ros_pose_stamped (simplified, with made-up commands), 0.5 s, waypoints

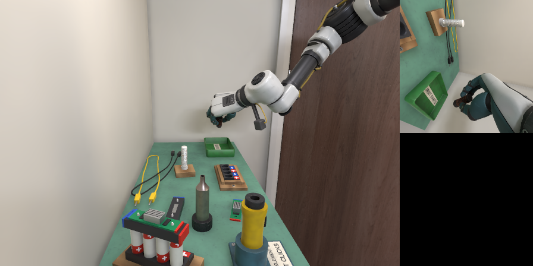R 214 -737 928, -42 -70 -58, 86 -51 0, 10, tips 15 33 124, 24 58 125, 6 59 126, -10 43 56, -22 42 51. Base. Camera 707 -95 1103, -52 -81 -27, -84 54 1
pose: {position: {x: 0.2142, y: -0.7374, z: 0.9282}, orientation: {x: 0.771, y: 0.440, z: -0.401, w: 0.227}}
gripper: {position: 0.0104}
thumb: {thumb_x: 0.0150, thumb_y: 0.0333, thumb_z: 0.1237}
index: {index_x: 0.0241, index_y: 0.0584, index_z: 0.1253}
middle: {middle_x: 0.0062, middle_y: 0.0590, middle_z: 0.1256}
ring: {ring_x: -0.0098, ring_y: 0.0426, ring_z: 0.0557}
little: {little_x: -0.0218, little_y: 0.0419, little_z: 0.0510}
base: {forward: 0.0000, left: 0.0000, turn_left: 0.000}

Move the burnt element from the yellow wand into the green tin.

pose: {position: {x: 0.1972, y: -0.7650, z: 0.9142}, orientation: {x: 0.771, y: 0.441, z: -0.399, w: 0.228}}
gripper: {position: 0.0000}
thumb: {thumb_x: 0.0170, thumb_y: 0.0503, thumb_z: 0.1177}
index: {index_x: 0.0222, index_y: 0.0499, index_z: 0.1223}
middle: {middle_x: 0.0059, middle_y: 0.0500, middle_z: 0.1216}
ring: {ring_x: -0.0102, ring_y: 0.0424, ring_z: 0.0560}
little: {little_x: -0.0211, little_y: 0.0410, little_z: 0.0518}
base: {forward: 0.0000, left: -0.0002, turn_left: 0.000}
